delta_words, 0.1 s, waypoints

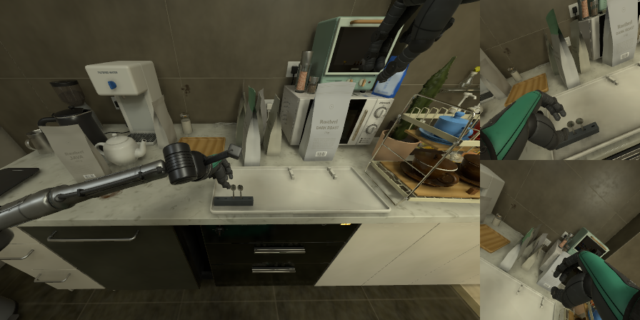R 230 30 300, 0 93 37, 0 -37 93, 17, tips 15 31 124, 24 63 126, 6 63 126, -10 40 66, -22 39 60. L -38 346 369, 34 93 13, 5 12 -99, 21, tips 15 -29 124, 24 -65 125, 6 -65 125, -10 -40 66, -22 -39 60. Base. Head 0 30. Camera 473, 0 58 81, 100 0 0

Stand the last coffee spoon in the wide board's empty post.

R right 0 tipaway 0 open 1t500500500i500499500m501500500r500500499l500500500 L right 11 down 28 away 7 tipnear 1 close 1t500500500r500500500l500500500 B500500500 E503504
